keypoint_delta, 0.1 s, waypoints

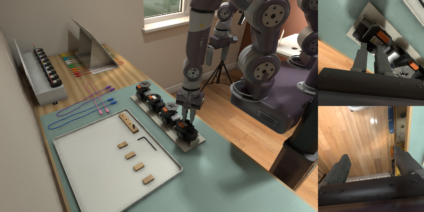R 283 436 919, 0 100 0, -83 0 -56, 94. L 119 539 606, 3 100 0, -91 3 42, 20. Base. Camera 657, 0 62 79, 100 0 0

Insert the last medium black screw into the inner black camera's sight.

R500500500500500500500500500 L500479499497499502497500502 B500500500
